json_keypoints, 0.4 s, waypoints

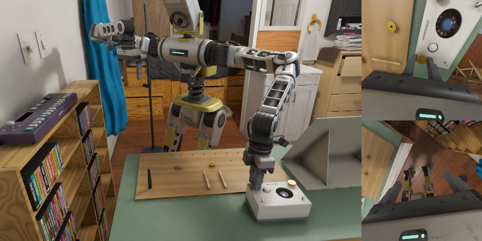R 320 -118 327, 0 0 -100, 0 -100 0, 110. L 391 547 84, 0 0 -100, 71 71 0, 29. Base. Camera 1013 748 569, -71 -58 -40, -63 78 0
{"right": {"points": [320.3, -118.4, 446.8, 320.3, -53.3, 326.9, 320.3, -183.3, 326.8]}, "left": {"points": [390.7, 546.9, 204.0, 408.4, 564.2, 84.0, 373.4, 529.4, 83.9]}, "base": [0.0, 0.0, 0.000]}

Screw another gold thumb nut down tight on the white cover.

{"left": {"points": [390.3, 546.9, 203.8, 398.9, 570.1, 83.8, 382.2, 523.8, 83.7]}}
